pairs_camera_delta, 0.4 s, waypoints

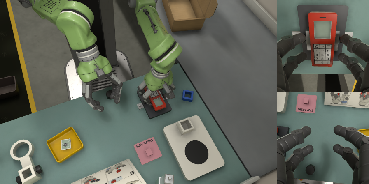R -98 28 686, 24 83 51, -86 42 -28, 36, tips 18 -26 147, 18 26 147, -18 26 147, -18 -26 147. L 64 7 834, -4 48 87, -92 32 -22, 57, tips 18 36 147, 18 -36 146, -18 -36 146, -18 36 146. Base. Camera 792, 5 -48 -88

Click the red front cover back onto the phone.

R: position x=+0 y=+0 z=+0 thumb thumb_x=+0 thumb_y=+0 thumb_z=+0 index index_x=+0 index_y=+0 index_z=+0 middle middle_x=+0 middle_y=+0 middle_z=+0 ring ring_x=+0 ring_y=+0 ring_z=+0 | L: position x=-1 y=-26 z=-24 rotation rx=-11.0 ry=+3.9 rz=-2.5 grip=+1 thumb thumb_x=+0 thumb_y=+0 thumb_z=+0 index index_x=+0 index_y=+0 index_z=+0 middle middle_x=+0 middle_y=+0 middle_z=+0 ring ring_x=+0 ring_y=+0 ring_z=+0 | base forward=+0 left=+0 turn_left=+0.0
